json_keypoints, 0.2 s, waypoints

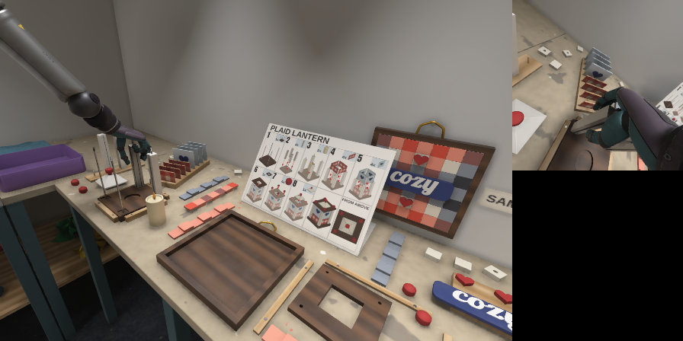R 528 212 131, 3 0 -100, 100 8 3, 40, tips 15 20 125, 23 75 125, 6 74 125, -10 41 65, -22 39 59. Base. Camera 239 -646 466, 67 62 -41, 69 -72 4
{"arm": {"points": [524.9, 212.6, 251.2, 498.3, 209.7, 130.4, 557.8, 214.5, 132.0], "thumb": [15.3, 19.6, 124.8], "index": [23.4, 74.5, 125.1], "middle": [6.3, 74.0, 125.2], "ring": [-9.8, 40.8, 65.3], "little": [-21.8, 39.4, 58.8]}, "base": [0.0, 0.0, 0.000]}

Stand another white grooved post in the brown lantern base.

{"arm": {"points": [525.1, 212.5, 276.7, 498.6, 209.5, 156.0, 558.0, 214.3, 157.5], "thumb": [15.2, 19.7, 124.8], "index": [23.4, 74.6, 125.0], "middle": [6.5, 73.8, 125.1], "ring": [-9.8, 40.1, 65.6], "little": [-20.8, 39.5, 59.5]}}
